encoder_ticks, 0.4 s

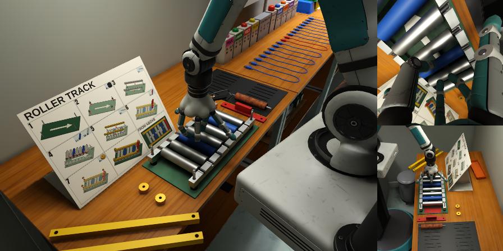R joints -6 24 129 0 27 -96, 458 42 88, 0 0 -100, -21 98 0, 37, tips 0 -27 147, 109 -35 133, 15 22 146, -15 21 146, -112 -36 130. Torso joints 780. Base. Camera -41 501 662, 60 -50 -63, -65 -76 -1
1980,2324,3513,2048,2354,952,37,0,-27,147,109,-35,133,15,22,146,-15,21,146,-112,-36,130,780,0,0,2048

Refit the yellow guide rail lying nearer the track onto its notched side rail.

1976,2314,3514,2048,2363,967,37,0,-27,147,113,-37,129,16,22,146,-15,21,146,-113,-37,129,780,0,0,2048
